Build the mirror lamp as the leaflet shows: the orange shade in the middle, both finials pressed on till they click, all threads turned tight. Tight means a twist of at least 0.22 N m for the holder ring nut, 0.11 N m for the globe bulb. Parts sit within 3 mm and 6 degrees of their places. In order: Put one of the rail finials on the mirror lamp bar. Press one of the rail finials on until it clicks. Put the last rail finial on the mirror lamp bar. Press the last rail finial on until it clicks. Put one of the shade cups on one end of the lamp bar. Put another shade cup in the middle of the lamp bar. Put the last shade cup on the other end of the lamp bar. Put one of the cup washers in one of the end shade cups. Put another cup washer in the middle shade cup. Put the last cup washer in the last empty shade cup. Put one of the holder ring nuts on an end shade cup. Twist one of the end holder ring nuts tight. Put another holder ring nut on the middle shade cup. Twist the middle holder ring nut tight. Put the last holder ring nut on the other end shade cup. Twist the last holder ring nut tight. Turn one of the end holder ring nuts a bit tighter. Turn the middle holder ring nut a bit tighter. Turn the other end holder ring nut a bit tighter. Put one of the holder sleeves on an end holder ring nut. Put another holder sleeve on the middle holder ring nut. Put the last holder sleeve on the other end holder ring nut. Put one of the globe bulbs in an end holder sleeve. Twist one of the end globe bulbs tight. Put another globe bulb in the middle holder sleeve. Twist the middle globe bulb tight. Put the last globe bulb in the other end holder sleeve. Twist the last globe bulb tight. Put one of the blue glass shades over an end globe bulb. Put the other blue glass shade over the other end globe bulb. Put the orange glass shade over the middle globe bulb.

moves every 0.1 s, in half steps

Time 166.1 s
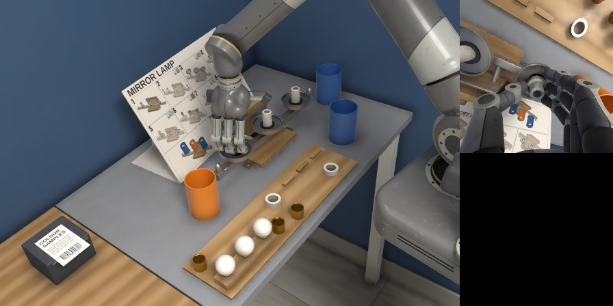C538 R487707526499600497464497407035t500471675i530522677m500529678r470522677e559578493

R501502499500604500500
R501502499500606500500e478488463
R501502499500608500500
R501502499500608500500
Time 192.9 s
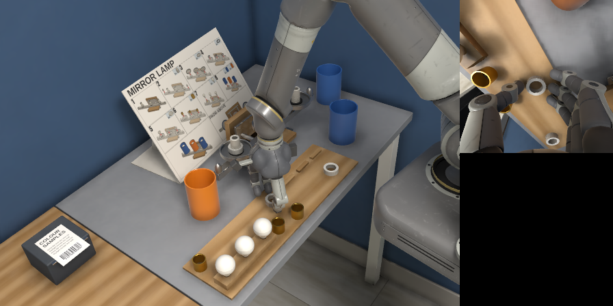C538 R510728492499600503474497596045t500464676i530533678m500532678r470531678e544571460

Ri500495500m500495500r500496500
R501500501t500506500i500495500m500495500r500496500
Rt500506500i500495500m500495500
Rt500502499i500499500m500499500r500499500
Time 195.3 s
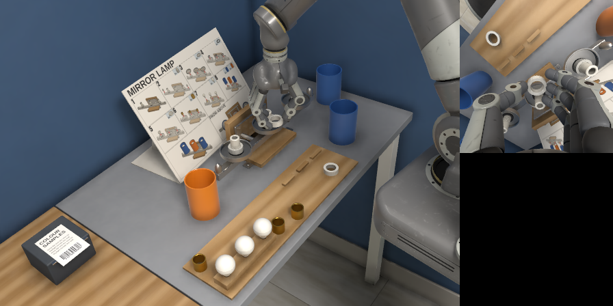C538 R516696539497600499402497480035t500471675i530525677m500530678r470523678e569565481

R504470568500424500500e511516534
R493480554500418500500
R484490541500414500500
R478496529500418500500
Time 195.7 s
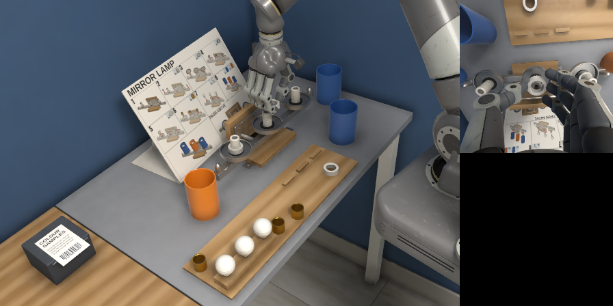C538 R514692551498600497433497426035t500471675i530525677m500530678r470523678e571569489

R478500521501426501500
R483508514501444501500
R489512508500464500500
R493514504501482501500
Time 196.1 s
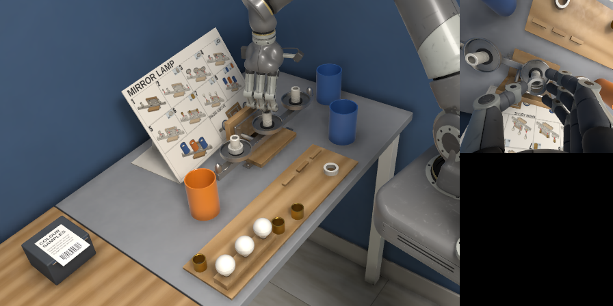C538 R511693553499600497465497406035t500471675i530525677m500530678r470523678e571573495

R496512501501492501500
hold
hold
hold
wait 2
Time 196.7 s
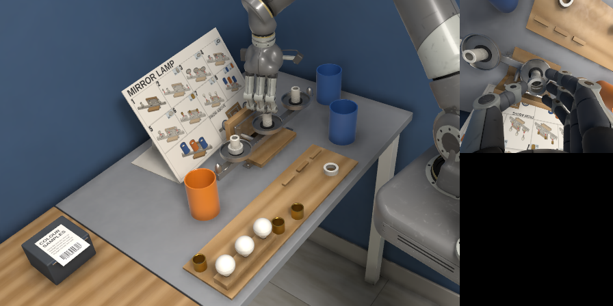C538 R510695553499600497467497406035t500471675i530525677m500530678r470523678e571574496

R503506500
R503514500
R503518500
R501518501
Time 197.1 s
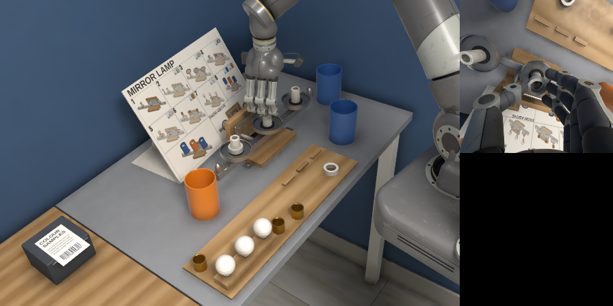C538 R511698554499600497467497406035t500471675i530525677m500530678r470523678e570574496

R500514500
R500510500501500499500
hold
hold
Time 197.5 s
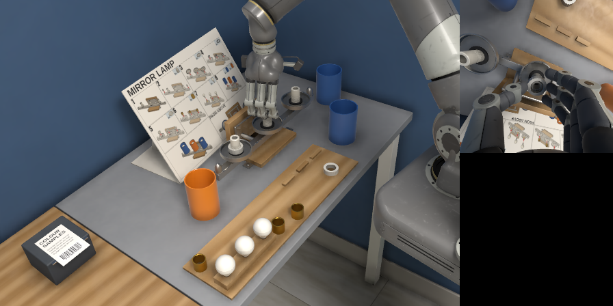C538 R511699554499600498467498406035t500471675i530525677m500530678r470523678e569575497

hold
R500510500t500507499i500498500m500491498r500498500
R500522500m500490497r500498499
R501528499497500500500t500508498i500497500r500498499
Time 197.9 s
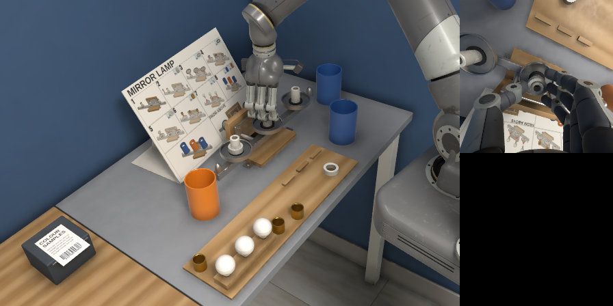C538 R511703554499600498467497406035t500472676i530523677m500529678r470522677e569576498

R501528499m500489497r500498499
R501522499t500507498m500490498r500499500
R501512499500502500500m500491498
R501506499500516500500t500506499i500501500m500492498
